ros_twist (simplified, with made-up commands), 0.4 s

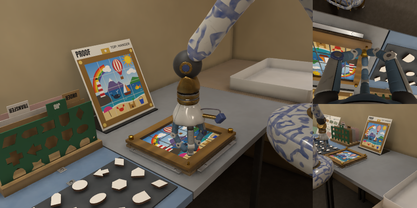R 325 339 898, 0 -1 -100, 19 98 -1, 13, tips 0 -17 145, 12 7 144, -11 7 144. Base. Camera -144 845 1321, 71 -60 -37, -66 -75 -6

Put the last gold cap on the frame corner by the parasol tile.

twist: {linear: {x: -0.001, y: 0.017, z: -0.007}, angular: {x: 0.01, y: -0.01, z: 0.00}}
gripper: {position: 0.000}
thumb: {thumb_x: 0.000, thumb_y: 0.000, thumb_z: 0.000}
index: {index_x: 0.000, index_y: 0.000, index_z: 0.000}
middle: {middle_x: 0.000, middle_y: 0.000, middle_z: 0.000}
cmd_vel: {linear: {x: 0.000, y: 0.000}, angular: {z: 0.000}}
